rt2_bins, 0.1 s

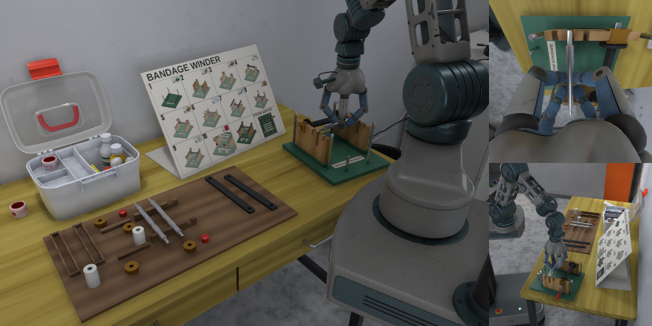R 334 -404 125, -2 -4 -100, 27 -96 3, 19, tips 0 -20 156, 18 0 156, 0 18 156, -19 0 156. Base. Camera 32 637 624, 44 -73 -52, -86 -52 0

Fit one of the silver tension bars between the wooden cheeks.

0 128 128 126 126 127 126 249 128 128 128 128 128 128 128 128 128 128 128 128 128 128 128
